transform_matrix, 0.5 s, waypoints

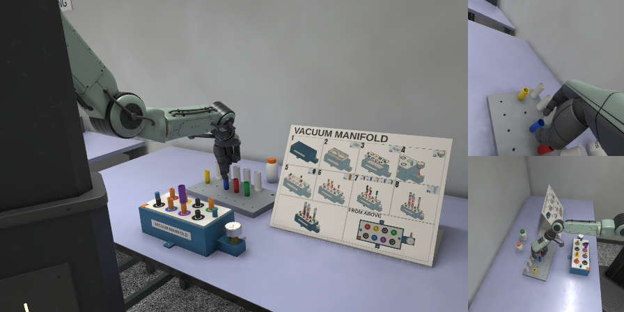R 466 -548 85, 6 -3 -100, 86 -51 7, 17, tips 19 31 148, 20 81 150, 8 52 89, -13 48 80. Base. Camera -722 -107 545, 88 -35 -31, -39 -92 -6
matrix: 0.509 0.859 0.059 0.466 0.861 -0.508 -0.032 -0.548 0.003 0.067 -0.998 0.085; gripper: 0.017; thumb: 0.019 0.031 0.148; index: 0.020 0.081 0.150; middle: 0.008 0.052 0.089; ring: -0.013 0.048 0.080
base: 0.000 0.000 0.000

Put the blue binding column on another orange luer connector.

matrix: 0.507 0.860 0.060 0.466 0.862 -0.506 -0.034 -0.548 0.001 0.069 -0.998 0.064; thumb: 0.020 0.031 0.148; index: 0.020 0.080 0.150; middle: 0.007 0.052 0.089
